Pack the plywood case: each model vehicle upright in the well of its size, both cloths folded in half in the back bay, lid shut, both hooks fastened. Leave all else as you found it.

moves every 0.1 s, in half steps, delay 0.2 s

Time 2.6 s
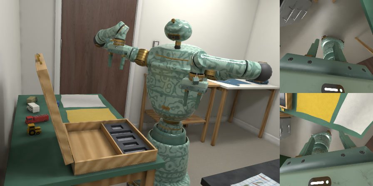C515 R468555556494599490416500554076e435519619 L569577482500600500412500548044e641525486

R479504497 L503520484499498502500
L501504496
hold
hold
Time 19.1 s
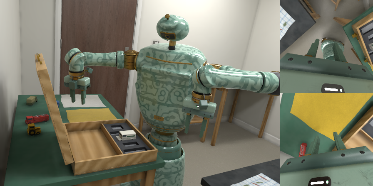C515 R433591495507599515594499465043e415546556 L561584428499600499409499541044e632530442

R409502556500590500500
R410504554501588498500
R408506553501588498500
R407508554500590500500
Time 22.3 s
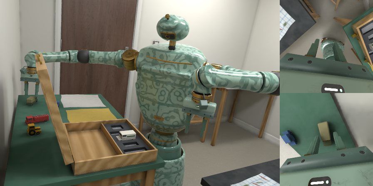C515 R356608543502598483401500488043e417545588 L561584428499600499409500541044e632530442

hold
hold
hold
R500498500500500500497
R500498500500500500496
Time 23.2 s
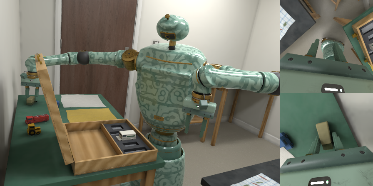C515 R356613543502598483401500489036e417547587 L561584428499600499409500541044e632530442

R502498501500500500497
R502498501
R502498501500500500497
hold
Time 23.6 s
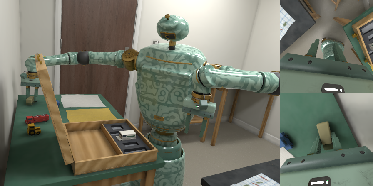C515 R356613543502598483401500489031e417547587 L561584428499600499409500541044e632530442

R500500500
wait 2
R502470501499494502500
R503440503499484502500
R519420512502460501500
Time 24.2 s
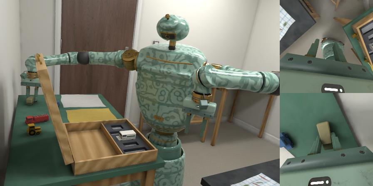C515 R356613543503598483401500488030e417547587 L561584428499600499409500541044e632530442

R540422522502438501500
R567440535499426502500
R589462547499426502500
R600472553500426500500e542440579
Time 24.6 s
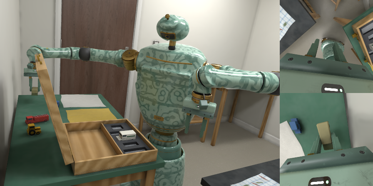C515 R362597545507599484410499456030e418541592 L561584428499600499409500541044e632530442

R602474547501426498500e544448568
R605480523501420498500e537458549
R606486494501416498500e523470525
R598492458500418500500
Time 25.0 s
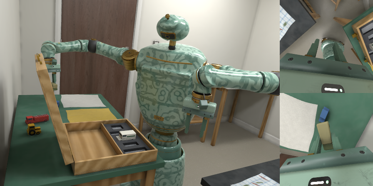C515 R382591555514599490446499416030e426529607 L561584428499600499409500541044e632529442

R586496435500424500500
R580500427501426498500
R580500424501426498500
R580500424500428500500
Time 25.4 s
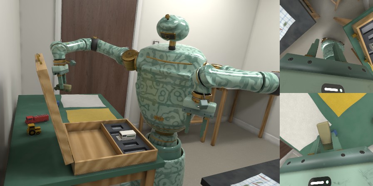C515 R402590545516599500501500400030e428526609 L561584428499600499409500541044e632530442

R579500423500428500500
R576500423500428500500
R576500423498428499500e471580406
R577500424498428499500e479564396
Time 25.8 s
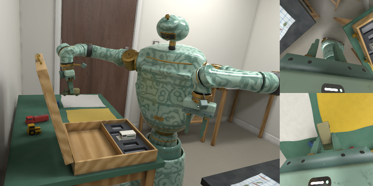C515 R418590528514599510553501415030e420536597 L561584428499600499409500541044e632530442

R577498424500428500500e486544389
R577500421500428500500e491522383
R574498421500428500500e498496384
R574498421499428502500e504482389
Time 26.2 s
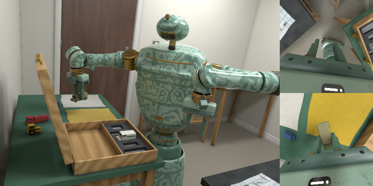C515 R434590512508598515589500454030e415550575 L561584428499600499409500541044e632530442

R574498421499428502500e513472389
R573500423500428500500e521472391
R576500420500428500500
R576500420498430499500
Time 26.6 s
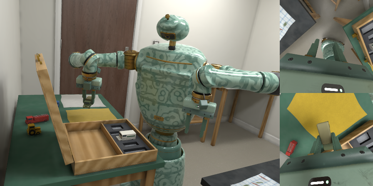C515 R449590495498598518600501506030e416547551 L561584428499600499409500541044e632530442

R577500418498428499500
R576500420500428497500
R577500418498428499500
R577500418498428499500
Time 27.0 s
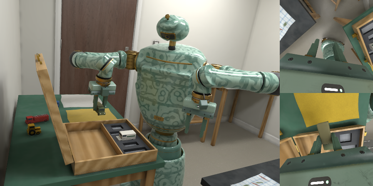C515 R465591477489598515583501556030e424542527 L561584428499600499409500541044e632530442

R578500417498428499500
R578500417500426497500
R578500417498426499500e578492438
R577502418498428499500
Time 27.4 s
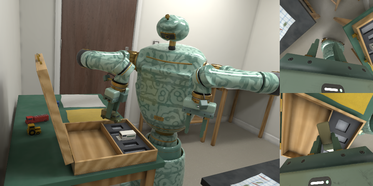C515 R481591459483598508543500590030e438537509 L561584428499600499409500541044e632530442

R578502417500428497500
R578504417500426497500
R576510423497428497500
R558524439497444497500
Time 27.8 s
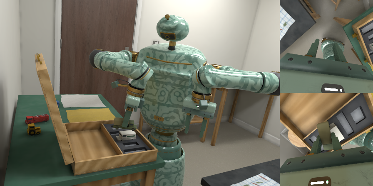C515 R497591442481598499490499600030e456534497 L561584428499600499409500541044e632530442

R538540459498466496500
R520550477500484497500
R508548491
R503530497
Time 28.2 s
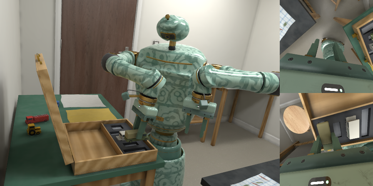C515 R508597430483598493456499590030e471536491 L561584428499600499409500541044e632530442

R500512500
hold
hold
hold
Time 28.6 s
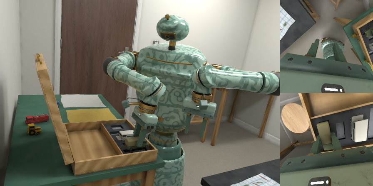C515 R508602429484598492455499589030e473540490 L561584428499600499409500541044e632530442

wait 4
R502504501501500496500
R502510501505500491500
R500514500508500488500
R497516500506500490500
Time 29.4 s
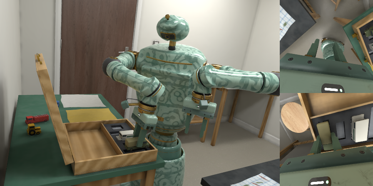C515 R509603429486599493455500589030e473541490 L561584428499600499409500541044e632530442

R496512499504500493500
R494506498500500497500
R496504499495500506500
R499506502494500513500e506506500
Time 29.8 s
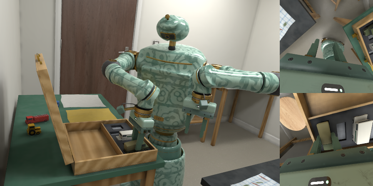C515 R508606429493600497455499589030e472543490 L561584428499600499409500541044e632530442

R500508500494500513500
R502508501495500509500
hold
R500500503499500502500
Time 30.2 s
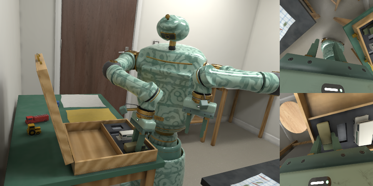C515 R508608429485599493455499589030e473545490 L561584428499600499409500541044e632530442

hold
R500498500
hold
hold
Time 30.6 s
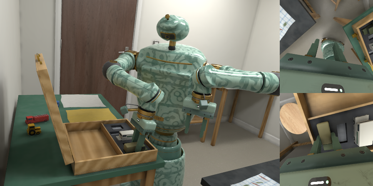C515 R508608429484598492455500589030e473545490 L561584428499600499409500541044e632530442

R500498500500500500509
hold
hold
R500500503
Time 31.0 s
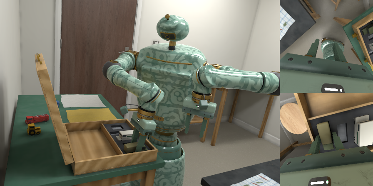C515 R508608429484598492455500590039e473545490 L561584428499600499409500541044e632530442

R500494503
R500470503500502500500
R498442506500508500500
R480432523501520498500
R457440542500530497500
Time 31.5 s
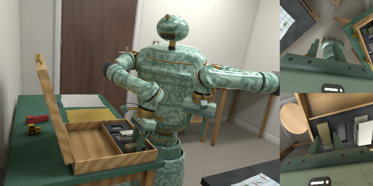C515 R508606429484598492456500590039e473543490 L561584428499600499409500541044e632530442

R436462561501534496500
R423480573501534496500
R417490579501534496500e401506552
R416492581501534496500e403510562
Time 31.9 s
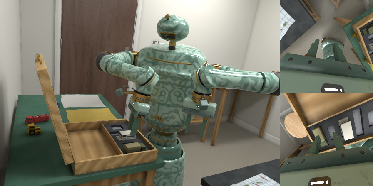C515 R500594437484599495473500596039e461536494 L561584428499600499409499541044e632530442

R417496579501534496500e411508565
R419496580503534497500e417506571
R416494581501534498500e423506579
R416494581500534497500
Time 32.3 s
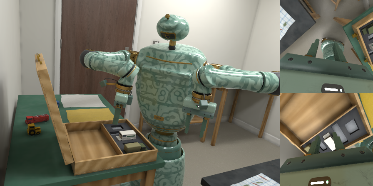C515 R483592453487599498498501600039e441537507 L561584428499600499409499541044e632530442

R417496582501534496500
R417500579503534497500
R417500579503534497500
R417500579501534496500
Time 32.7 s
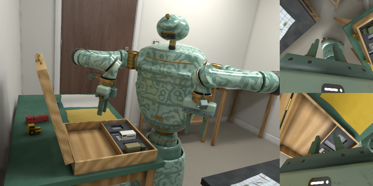C515 R466591470490599501522501598039e426538525 L561584428499600499409499541044e632529442

R417502579500534497500
R416504581498534499500
R417506579498534499500
R419506578500532497500
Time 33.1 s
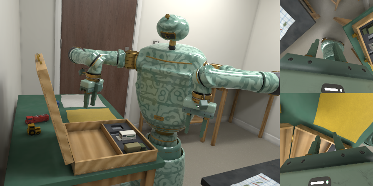C515 R449591487493600503545500589039e416539547 L561584428499600499409499541044e632529442

R419508578500532497500
R419510578497532497500
R417510579497534497500
R420510576498534499500
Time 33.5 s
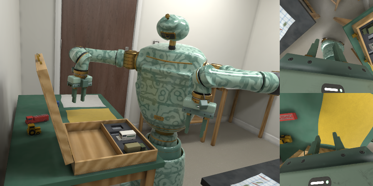C515 R431592503495600503565500576039e414540571 L561584428499600499409499541044e632529442

R418512575498534499500
R417512576498532499500
R420510576498532499500
R421510575497532500500
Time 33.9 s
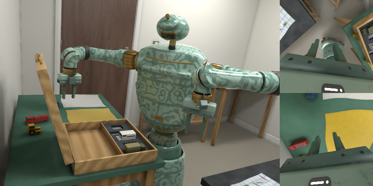C515 R414595520498600502582501557039e418539591 L561584428499600499409499541044e632529442

R423514573497532500500
R428520567497532497500
R451534547498522499500e508506518
R475540523
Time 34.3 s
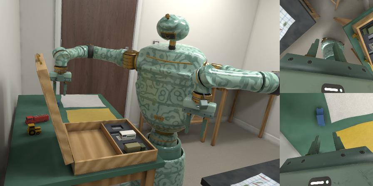C515 R397598536499600500593500536039e423538603 L561584428499600499409499541044e632529442

R491528508
hold
hold
hold
